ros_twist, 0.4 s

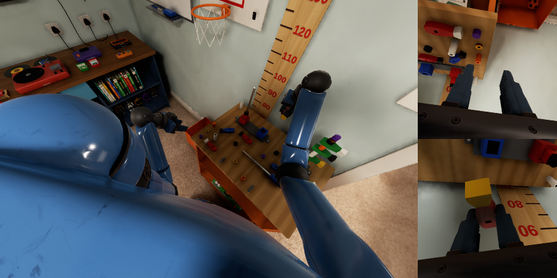R 685 -70 944, 36 8 -93, 2 100 9, 27. L 410 356 876, 60 -24 -77, 38 93 0, 40. Base. Camera 91 33 1443, 47 25 -85, 47 -88 0

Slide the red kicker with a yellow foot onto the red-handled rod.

right_twist: {linear: {x: 0.016, y: 0.096, z: 0.059}, angular: {x: 0.02, y: -0.10, z: 0.71}}
right_gripper: {position: 0.000}
left_twist: {linear: {x: 0.000, y: 0.000, z: 0.000}, angular: {x: 0.00, y: 0.00, z: 0.00}}
left_gripper: {position: 0.040}
cmd_vel: {linear: {x: 0.000, y: 0.000}, angular: {z: 0.000}}
